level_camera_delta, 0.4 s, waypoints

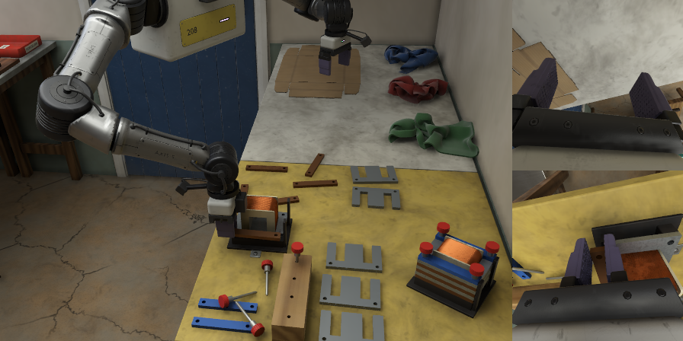R -97 736 916, 1 100 0, 15 0 99, 19. L 226 614 1570, 0 100 0, -67 0 -74, 94. Base. Camera 793, -2 54 84, 100 4 0

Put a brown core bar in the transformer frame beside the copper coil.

R502503504500500500481 L500500500 B500500500
